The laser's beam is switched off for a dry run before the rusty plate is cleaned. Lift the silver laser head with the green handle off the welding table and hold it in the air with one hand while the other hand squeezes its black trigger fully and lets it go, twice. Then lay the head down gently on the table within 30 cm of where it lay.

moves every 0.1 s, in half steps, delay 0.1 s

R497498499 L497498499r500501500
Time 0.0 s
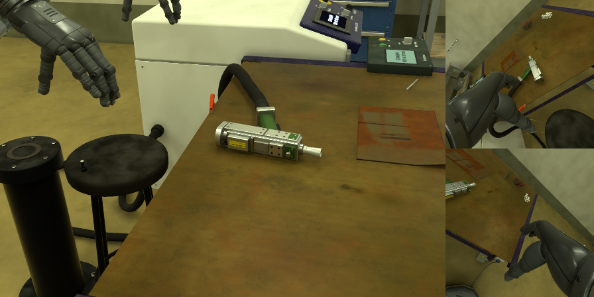C530 R447572416500600500597500475096t515488623i521606624m504606625r487607622l472604602e403529345 L459572522500600500403500525096t515512623i521394624m504394625r487393622l472396602e377565557

R507500501503498497500t500506501i500494501m500494500r500494500l500496502 L508504499t500494501i500506501m500506500r500506500l500504502
R523504503508494492500t500511501i500489501m500488500r500488500l500491504 L525512498500498500500t500489501i500511501m500512500r500512500l500509504
R543510508512490488500t500511501i500488501m500488500r500488500 L549526496498496501500t500488501i500512501m500512500r500512500
R559514509517488484500t500512500i500488500m500488500r500488500 L566536497497494499500t500487500i500512500m500512500r500512500l500504502
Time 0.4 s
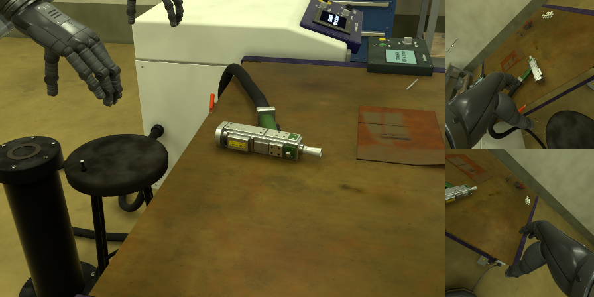C530 R450573417503600503597498477086t515496624i521597626m504598625r487598622l472598605e404530344 L462574522500600500403500525086t515504624i521403626m504402625r487402622l472402605e378566556

R574518514522484481500t500512500i500489500m500488500r500488500l501494503 L578544499496492500500i500507500m500507500r500506500l500505503
R583522516523482479500t500505500i500501500m500497500r500495500l501493503 L584550498496492500500t500491500i500504500m500503500r500506500l500507503
R592528516525482476500t500510500i500496500m500497500r500494500l501490502 L589554498497492499500t500498500m500502500r500502500l501509503
R596530519526482475500t500502500i500497500m500497500r500498500l500494501 L589554498497492499500t500496500i500501500r500504500
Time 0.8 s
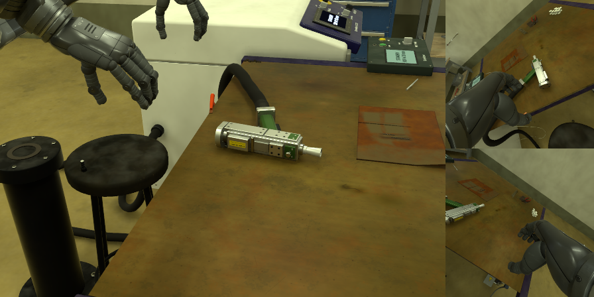C530 R466577420514597518598488487066t515507624i521589626m504587625r488586622l473590609e407538340 L479584522499600497402500520065t515492624i521412626m504411625r488412622l472409609e389570554

R596532519526482475500t500504500i500497500m500495500r500496500l500496500 L589554498497492497500t500486499i500508500m500505500r500503500
R590532517523484477500i500496500m500496500 L586556497497492499500t500499500i500502500m500503500
R581530515520486480500t500511499i500495499l500499500 L587560499497492499500t500496500i500502500m500503500
R566524515517488484500t500501500i500499500 L584560498497494499500t500507500i500499500
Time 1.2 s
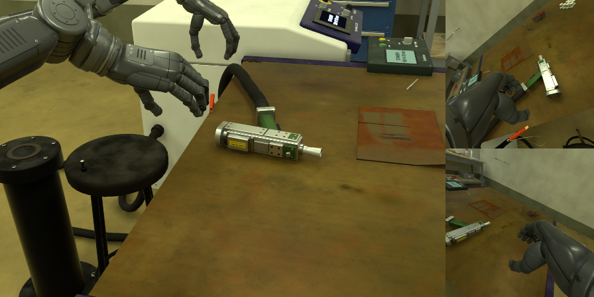C530 R485584425525590535597475496057t515512624i521583626m504583625r488583622l473584609e412551338 L497596522499600494401500515055t515485624i521416626m504415625r488415622l473413610e403578549

R549518511512492488500t500504500i500498500m500498500 L584562498497494497500
R534514507509496492500t500495500i500501500m500499500 L582562499497492497500e558526457
R519506503 L578564499497492497500
L572564499497494499500
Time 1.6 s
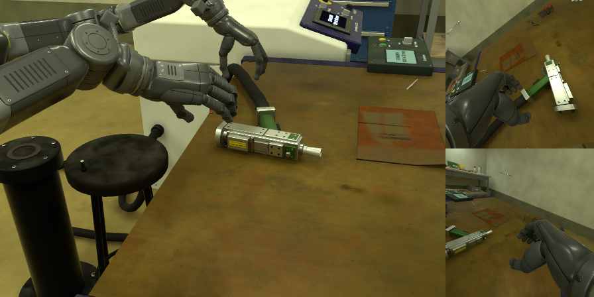C530 R495588428529585544595468498053t515513624i521582625m504581625r488582622l473584609e415560340 L516611522500600491400500509059t515490624i521416626m504415625r488415622l473413610e418585539

L563564499499494498500
R497498499 L550556500
L534544498499496498500
L520530500
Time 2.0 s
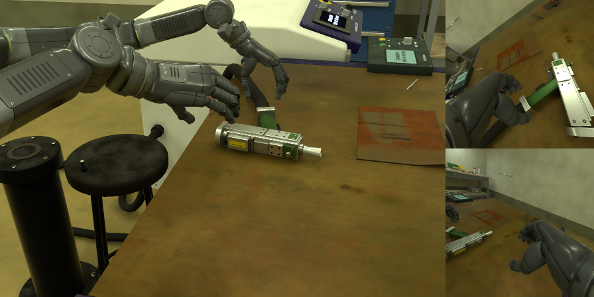C530 R496588428529585544595468498055t515512624i521582625m504581625r488582622l473584609e415560340 L526622522500600490400500507060t515491624i521416626m504415625r488415622l473413610e425589532

L508516499
L502504499
L499498498
hold
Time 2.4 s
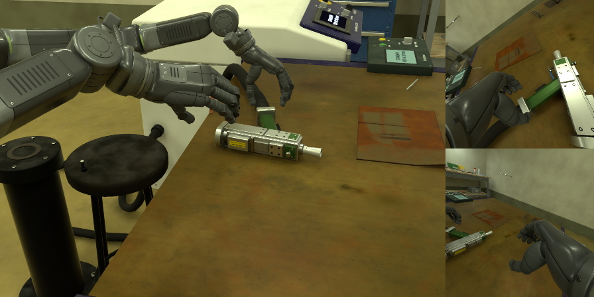C530 R496588428530585544595468498055t515512624i521582625m504581625r488582622l473584609e415560340 L528626522500599489400501506060t515491624i521416626m504415625r488415622l473413610e427590529

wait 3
R497496499 L495494498
R495494498 L495492498
hold
hold
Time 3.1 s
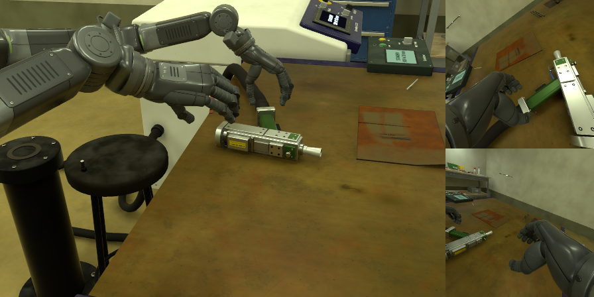C530 R495588428529585544595468498055t515512624i521582625m504581625r488582622l473584609e415560340 L528625522500599490400501506060t515491624i521416626m504415625r488415622l473413610e427590529

hold
R497498499500498500500 L497512499
L496526500
L496540500499498498500
L497542499
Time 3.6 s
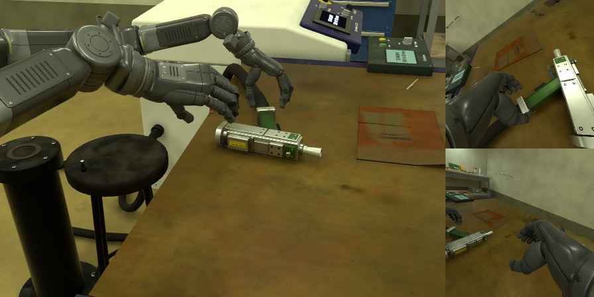C530 R495587428529585544595468499055t515512624i521582625m504581625r488582622l473584609e415560339 L528628522500599490400501506060t515491624i521416626m504415625r488415622l473413610e427591529

L496544500
L497540499
L497534499
L497530499
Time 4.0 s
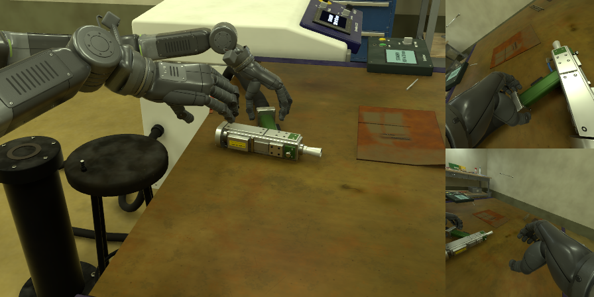C530 R495587428529585544595468499055t515512624i521582625m504581625r488582622l473584609e415560339 L528637522501599489400502505060t515491624i521416626m504415625r488415622l473413610e425595529

L498520501502500499500
L497514499
L497506499
hold
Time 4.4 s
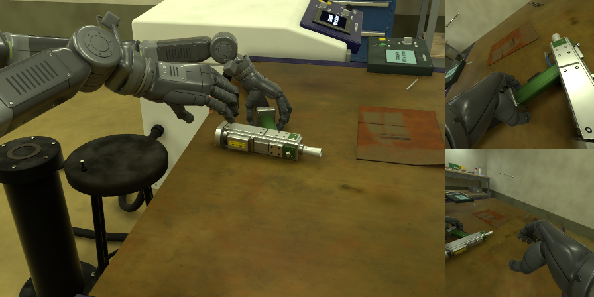C530 R495587428529585544595468499055t515512624i521582625m504581625r488582622l473584609e415560339 L528642522502599490400502505059t515491624i521416626m504416625r488415622l473413610e425597529

hold
Lt500496501i500502500m500503501r500503500l500501500
Lt500494500i500504499m500505500r500505500l500503500
Li500504500r500505500
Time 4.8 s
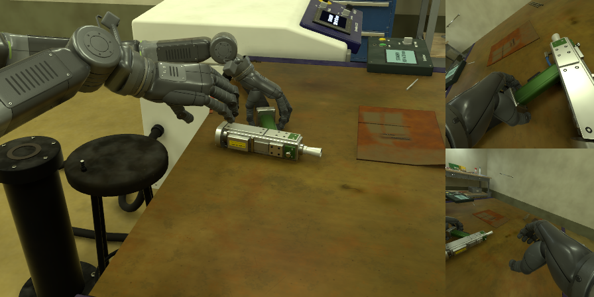C530 R495587428529585544595468499055t515512624i521582625m504581625r488582622l473584609e415560340 L528642522502599490400502505057t515490625i521418625m504417625r488417622l473415610e425597529

Lt500495500i500505500m500505500r500505500l499503499
L497504497t500495500i500505500m500505500r500505500l499503499
Li500505500r500505500l500503500
Lt500495500i500505500m500505500r500505500l500506500
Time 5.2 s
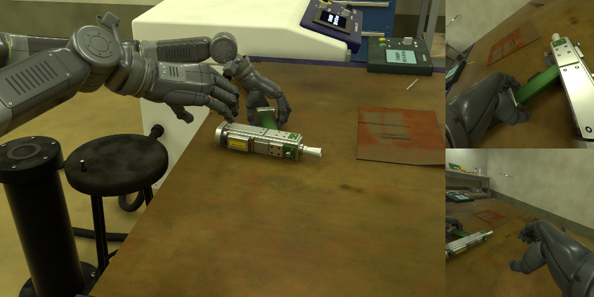C530 R495588428529585544595468499055t515512624i521582625m504581625r488582622l473584609e415560340 L528642522501599490400502505050t515487624i521423625m504421625r488423622l472419609e425597528

Li500505500m500505500r500505500l500506500
Lt500495500i500505500r500505500
Lt500495500i500505500m500504500r500505500l500505500
Lt500494500i500505500m500504500r500505500l500506500
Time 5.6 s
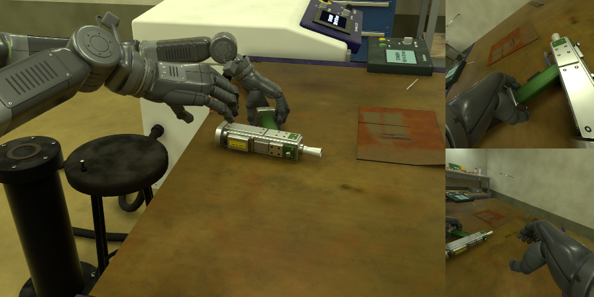C530 R495587428529585544595468499055t515512624i521582625m504581625r488582622l473584609e415560340 L528642522501599490400502505043t515486625i521430625m504425625r488430622l473425609e425597529

Li500505500m499500500r500505500
Lt500498500i500501500r500503500l500504500
Lt501485498i500506498m500503499r500501500
Lt502473494i500512496m500507498
Lt503465491i499516495m501510498
